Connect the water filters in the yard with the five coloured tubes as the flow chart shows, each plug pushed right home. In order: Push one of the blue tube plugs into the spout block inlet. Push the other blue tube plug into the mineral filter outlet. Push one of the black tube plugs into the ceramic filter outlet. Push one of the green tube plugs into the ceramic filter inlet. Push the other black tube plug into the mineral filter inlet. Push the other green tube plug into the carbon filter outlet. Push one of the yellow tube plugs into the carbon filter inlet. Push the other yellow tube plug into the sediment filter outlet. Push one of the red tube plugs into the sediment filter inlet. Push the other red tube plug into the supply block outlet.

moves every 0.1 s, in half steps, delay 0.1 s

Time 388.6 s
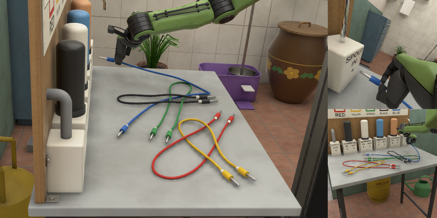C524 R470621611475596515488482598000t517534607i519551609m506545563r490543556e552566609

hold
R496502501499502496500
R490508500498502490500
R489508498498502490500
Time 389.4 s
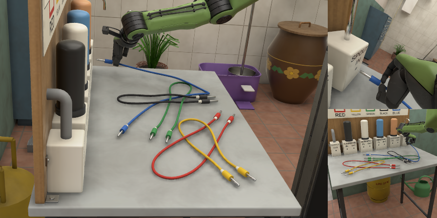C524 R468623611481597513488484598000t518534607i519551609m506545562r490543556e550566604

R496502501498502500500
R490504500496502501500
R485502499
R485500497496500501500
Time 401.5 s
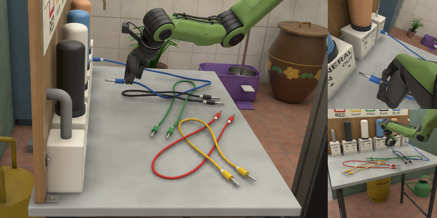C524 R482619552476594477486520597000t517537606i519554607m507545563r490543556e556578584

R472520502498504498500
R487508499
hold
hold
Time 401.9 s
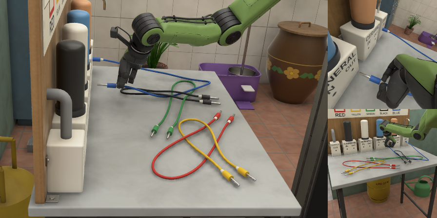C524 R477622552477594477489521597000t517537606i519554607m507545563r490543556e553575580

R492500500500504498500
R483500498501506494500
R479500497501504494500
R479498497499502496500
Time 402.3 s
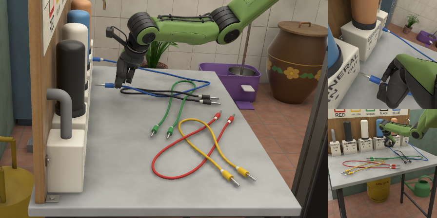C524 R475622552479595477492522597000t517537606i519554607m507545563r490543556e551574578

R481498498
R485498499498500500500
R492500500
hold
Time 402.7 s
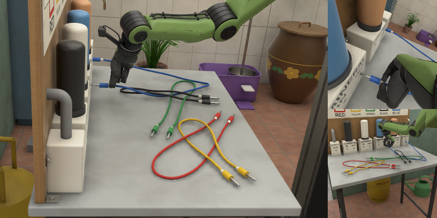C524 R471622552480595476493523597000t517537606i519553607m507545563r490543556e548571575

R500498500
hold
hold
R494498499498502502500
R487498497497504507500
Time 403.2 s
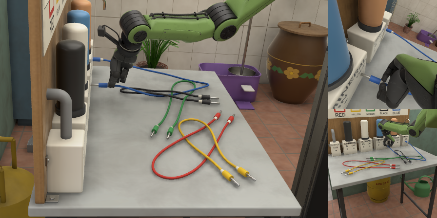C524 R471622552479595476493523597000t517537606i519554607m507545563r490543556e548571574

R485498497494506510500
R483498498493504514500
R481498498493504516500
R481500498493504514500
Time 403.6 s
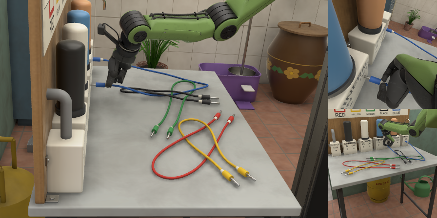C524 R468622551472592473495526596000t517537606i519554608m507545563r490543556e548571575

R479498497492504512500
R474496495494502512500
R470496496495500507500
R473498498497500503500
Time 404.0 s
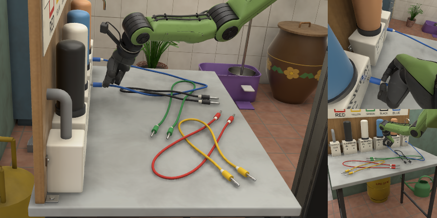C524 R466622551464588470495530595000t516537606i519554608m507545563r490543556e549572576

R479496499
R481496498
R489496498
R496498501500500502500
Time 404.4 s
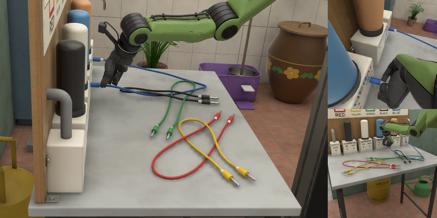C524 R465622551463588470495531595000t516537606i519554608m507545563r490543556e548571575

R502498502
R506498501
R506498501t503515492i503485491
Rt503516491i503485490m500501500
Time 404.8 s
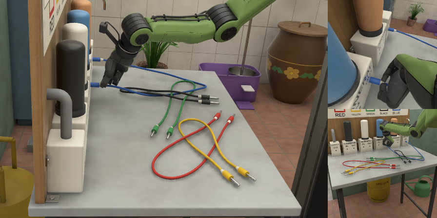C524 R465622551462588470495530595000t516537606i519554608m507545563r490543556e549572577

Rt504517490i504484489
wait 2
Rt503511493i503490492m500500502r500499502
R502498500t502501498i500503497m500499507r500498506
Rt501493500i499512499r500498506
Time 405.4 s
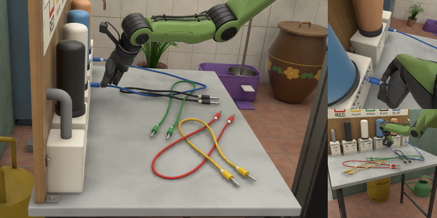C524 R465622551462588470495530595000t516537606i519554608m507545564r490542557e549572577

R502498502t501491501i498513500m500499508r500499506
Rt500491502r500499505
R500496502t500495501i499504501m500499504
R508474508505496505500
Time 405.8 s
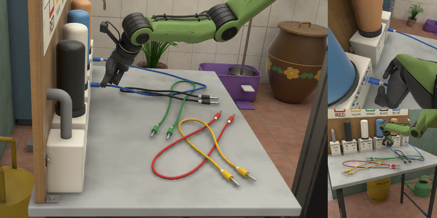C524 R465622551462588470495530595012t517528607i517567607m507544573r490540565e549572577

R518454518508490510500t500500499i500499500r500500501
R523466528510476516500
R525490529511462522500
R528506526512450526500
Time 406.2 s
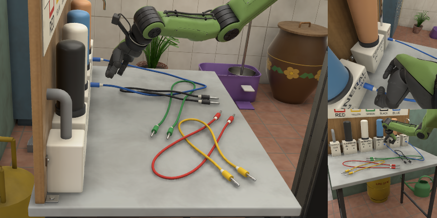C524 R469615556458586471480523595012t517527606i517566608m507543574r490540566e553574586

R531510522512444526500
R536510516510440524500
R538508514509438523500
R536508516509436521500
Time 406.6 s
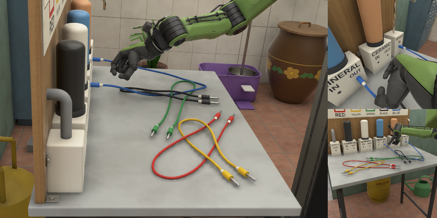C524 R476617560457581459439507579012t517528606i517566608m507543574r490540566e563575610

R533506517508434519500
R527504521507434515500
R522502524506434509500
R520500526505434503500
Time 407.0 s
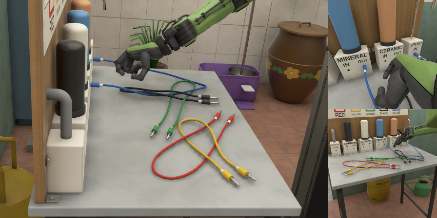C524 R483617563471579446409494540012t517528606i517566608m507543574r490540566e565561631

R521500528506434499500
R523498532507434494500
R527498537506432492500
R532496544503432495500
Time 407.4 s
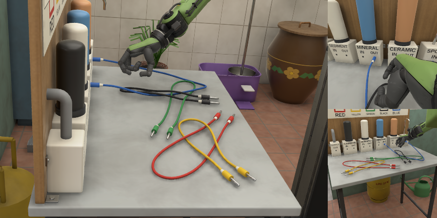C524 R489618570501582443401494491012t517528606i517566608m507543574r490540566e558539639

R542496552502434498500
R553496564498434502500
R564496574494434510500
R569496579489436515500
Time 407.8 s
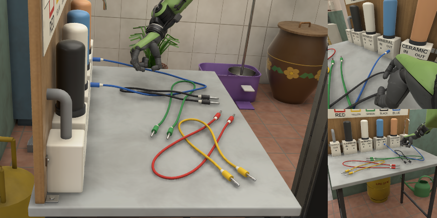C524 R500617582527583451417494444012t517528606i517566608m507543574r490540566e554530639

R573494578489442517500
R564492566493452514500
R550490550496464509500
R528492526497478505500
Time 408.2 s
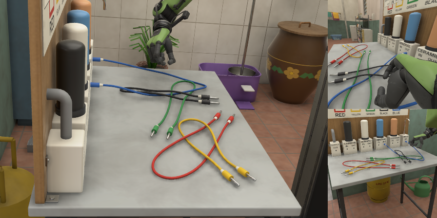C524 R514616598536584459446482418012t517528606i517566608m507543574r490540566e556530640

R510496508
hold
hold
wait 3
R502500498
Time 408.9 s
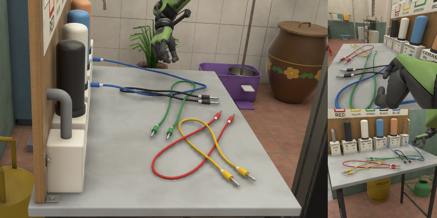C524 R516616600537584460452481414012t517528606i517566608m507543574r490540566e556529641

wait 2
R500500500
hold
B500500504
B500500518
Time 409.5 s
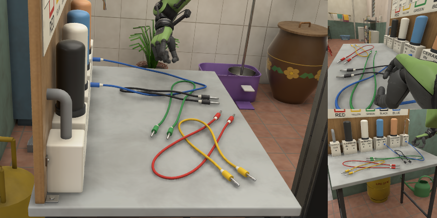C524 R516616600537584460452481414012t517528606i517566608m507543574r490540566e556529641

R500500498 B500500537
B500500552
R499500494 B500500560
B500500562
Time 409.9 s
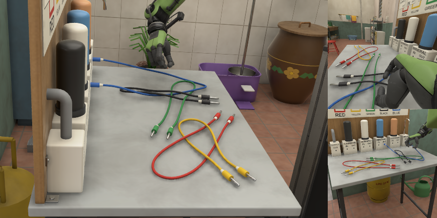C524 R513616584542584465462481409012t517528606i517566608m507543574r490540566e549529631

B500500556
B500500544
R500500502 B500500526
R500500504 B498500511
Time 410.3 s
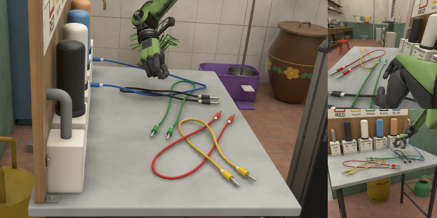C524 R511616561547584472477481405012t517528606i517566608m507543574r490540566e538529613

B490500509
B476500520
B463499534
B452498544
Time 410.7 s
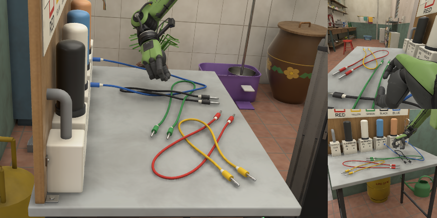C524 R514616561548584474482481404012t517528606i517566608m507543574r490540566e538529612

R502498500 B444498550
B439497553
B439497556
B442497553
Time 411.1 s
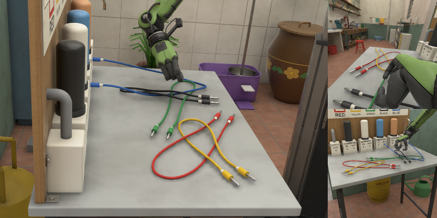C524 R525616562552584482497481402012t517528606i517566608m507543574r490540566e541529616

B449498546
B459498538
B471499527
R499502497 B485499513
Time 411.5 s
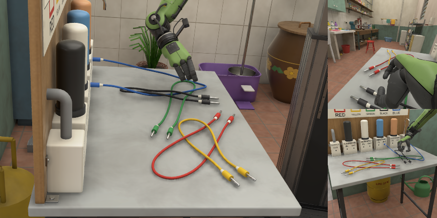C524 R534615564553584489510480402012t517528606i517566608m507543574r490540566e543529619

R498502499
hold
hold
hold
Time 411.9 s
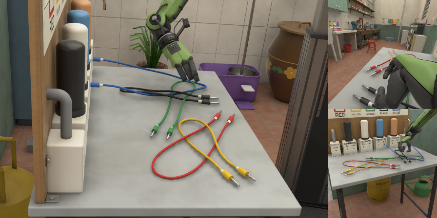C524 R535616565554584489511481402012t517528606i517566608m507543574r490540566e543529621

hold
R505520519511502505500 B500500500
R508540536520502509500
R510544537523502512500
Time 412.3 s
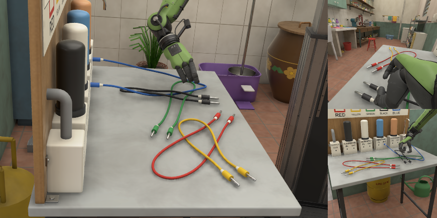C524 R535619568552585494511486402012t517528606i517566608m507543574r490540566e543529621

R509536530523500512500
R505522518514500508500
R502508505
R500500500502500501500
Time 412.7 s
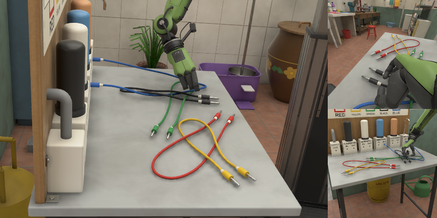C524 R537625574546589504510499401012t517528606i517566608m507543574r490540566e542526620

hold
hold
R508508492498502504500t500503500i500497500
R514518487499506506500t500503499i500497499r500500499
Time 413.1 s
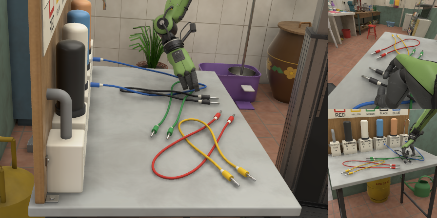C524 R537626573545589505510500401012t517528606i517566608m507543574r490540566e542525620

R516526487500508511500t500503500i500498500r500501500
R513528490499508513500t500503499i500496499m500500499r500500499
R507524494499508513500t500501501i500499501m500501500r500500501
R501520498498506510500t500502499i500497499r500500499
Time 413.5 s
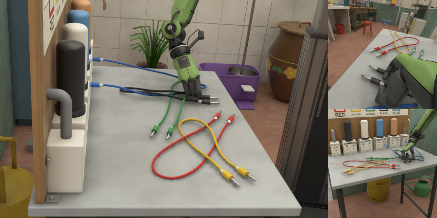C524 R539631571539592502505500400006t517531606i518562607m507543573r490540565e543527622

R500512500499504506500t500499501i500501501r500500501
hold
hold
Rt500498501i500502500
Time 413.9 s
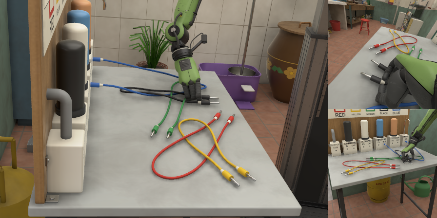C524 R539633571535594501502500400006t518532606i518562608m507544574r490540566e544528624

hold
hold
Ri499501500
R502500501t499498501
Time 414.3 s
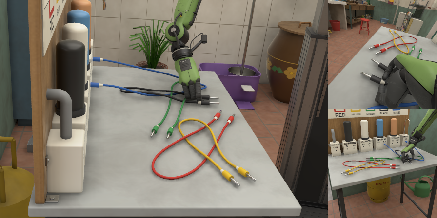C524 R539633570535594501502500400007t518532606i518563607m507544574r490540566e544528624

Rt500497501
hold
Rt500497502
Rt500500501i500498500
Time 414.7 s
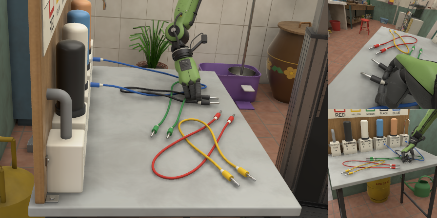C524 R539633570535594501502500400008t518530606i518563607m507544574r490540566e544528624

Rt500503501i501496501
Rt500504500i501496500
Rt500504500i501495500
Ri500495500
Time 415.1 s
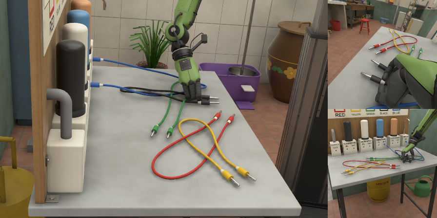C524 R539633571535594501502500400004t518533606i519560608m507544574r490540566e544528624

Rt499502500i500495500
Rt499497500i500495500
Rt500500499i501498499
Rt501508496i502492495m500500498r500500498
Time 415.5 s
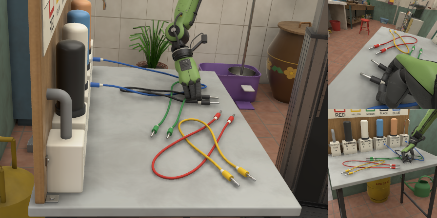C524 R539633570535594501502500400001t518534606i519555608m507544574r490540566e544528624

Rt502515493i503488492m500500497r500500497
Rm500500497
R500490500500498496500t500508497i501493497m500500497r500500497
R500480500498494490500t500506497i501494497m500500497r500500497
